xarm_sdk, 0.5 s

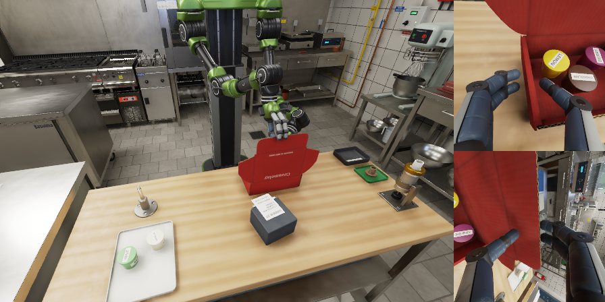R 821 -6 268, 82 0 -57, 57 0 82, 32, tips 0 -25 145, 12 24 146, -12 24 147. L 734 121 62, 77 -16 -61, -21 -98 0, 30, tips 0 24 146, 12 -23 146, -12 -23 146. Base. Camera 1401 -328 672, -79 18 -58, 22 97 -1
right.set_servo_cartesian([820.8, -6.2, 268.1, 125.0, 0.2, 90.0])
right.set_gripper_position(216)
right.move_thumb(0.0, -25.0, 145.4)
right.move_index(11.5, 24.1, 146.5)
right.move_middle(-11.5, 24.0, 146.7)
left.set_servo_cartesian([734.5, 121.4, 62.0, 180.0, -52.1, -11.9])
left.set_gripper_position(201)
left.move_thumb(0.0, 24.3, 145.8)
left.move_index(11.5, -22.6, 146.4)
left.move_middle(-11.5, -22.6, 146.4)
base.move(0.0, 0.0, 0.0)

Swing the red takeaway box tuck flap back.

right.set_servo_cartesian([820.7, -6.2, 268.2, 124.9, 0.2, 90.0])
right.set_gripper_position(121)
right.move_thumb(0.0, -17.2, 145.4)
right.move_index(11.5, 16.6, 146.5)
right.move_middle(-11.5, 16.0, 146.8)
left.set_servo_cartesian([734.4, 121.1, 62.0, 180.0, -52.1, -11.9])
left.set_gripper_position(106)
left.move_thumb(0.0, 14.8, 144.8)
left.move_index(11.5, -16.2, 146.4)
left.move_middle(-11.5, -16.2, 146.4)
base.move(0.1, -0.2, 0.0)
